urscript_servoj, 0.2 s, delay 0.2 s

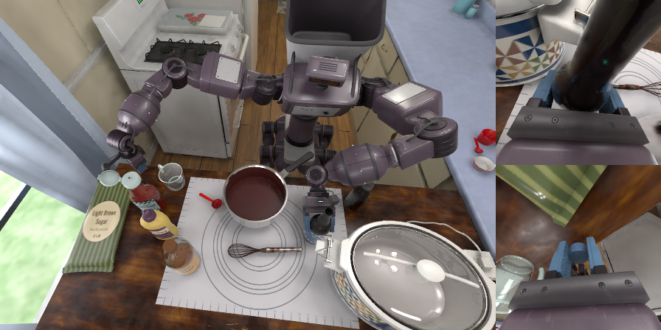R joints 107 114 -96 74 -68 76 -166, 571 -738 41, 0 0 -100, -54 -84 0, 29. L joints 141 42 -108 105 -139 76 -65, 786 -11 102, 89 8 -45, 9 -100 1, 67. Torso joints 104. Camera 1063 -200 861, -55 -8 -83, -11 99 -2
servoj([1.8693, 1.9870, -1.6801, 1.2860, -1.1925, 1.3256, -2.9051]) # right
rq_move(177) # right
servoj([2.4560, 0.7385, -1.8868, 1.8291, -2.4345, 1.3344, -1.1350]) # left
rq_move(74) # left
set_torso([0.104])

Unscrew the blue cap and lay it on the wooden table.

servoj([1.8322, 1.9696, -1.7072, 1.2887, -1.1667, 1.2618, -2.9108]) # right
rq_move(255) # right
servoj([2.4550, 0.7384, -1.8867, 1.8281, -2.4349, 1.3331, -1.1349]) # left
rq_move(101) # left
